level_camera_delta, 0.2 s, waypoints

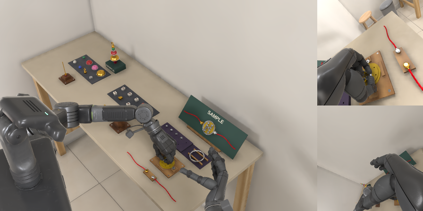R 82 882 706, -63 -17 76, 76 5 64, 96, tips 15 -12 123, 21 106 124, 4 106 125, -13 107 122, -28 104 102. L -22 1216 977, 6 100 -6, -71 9 69, 0, tips 17 -34 106, 19 -54 108, 7 -43 68, -10 -41 61, -21 -40 55. Camera 1228, -3 68 73, 100 4 0

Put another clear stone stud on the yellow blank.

R500500500500500500500 L500502500t500499499i500503498m499500501r500500500l500500500
